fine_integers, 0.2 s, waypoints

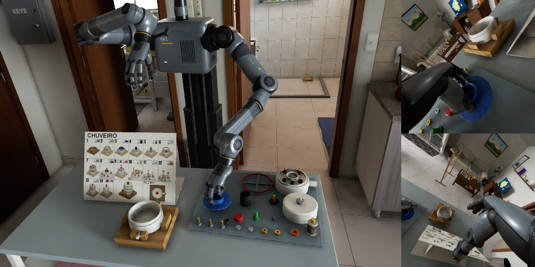R 505 24 1351, 0 0 -100, 100 0 0, 96, tips 17 -13 122, 29 106 123, 6 107 125, -18 107 121. L 585 303 907, 0 0 -100, -96 27 0, 44, tips 17 -16 123, 26 -75 124, 6 -77 124, -13 -41 57. Camera 1480 640 1717, -81 -34 -48, -34 94 -8
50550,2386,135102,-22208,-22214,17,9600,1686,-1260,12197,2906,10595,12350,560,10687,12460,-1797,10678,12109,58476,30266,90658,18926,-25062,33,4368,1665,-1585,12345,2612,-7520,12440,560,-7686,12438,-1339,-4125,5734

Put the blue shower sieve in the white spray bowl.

50507,2403,135125,-22216,-22214,10,9600,1683,-1259,12197,2905,10594,12350,560,10685,12460,-1797,10676,12109,58346,30285,95738,18913,-25039,24,2904,1810,-3634,11965,2519,-6503,12273,560,-6529,12155,-1325,-4130,5716
